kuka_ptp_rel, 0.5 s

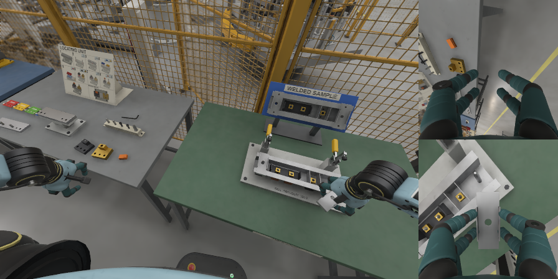R joints 32 85 -57 124 -125 71 7, 390 -376 953, 21 -17 -96, -77 -63 -5, 34, tips 19 -25 130, 19 25 130, -19 25 131, -19 -25 130. L joints 27 120 -67 133 -128 43 -134, 302 500 990, 27 30 -91, -96 4 -27, 32, tips 19 24 131, 19 -24 131, -19 -24 131, -19 24 131. Torso joints 811. Base. Camera 127 12 1506, 63 10 -77, 15 -99 0

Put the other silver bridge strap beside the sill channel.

R: PTP_REL {A1 2.91, A2 -4.46, A3 2.05, A4 -17.26, A5 9.33, A6 -6.87, A7 -44.85}
R: GRIP(18.3)
L: PTP_REL {A1 0.02, A2 0.08, A3 -0.07, A4 0.05, A5 -0.05, A6 -0.07, A7 0.04}
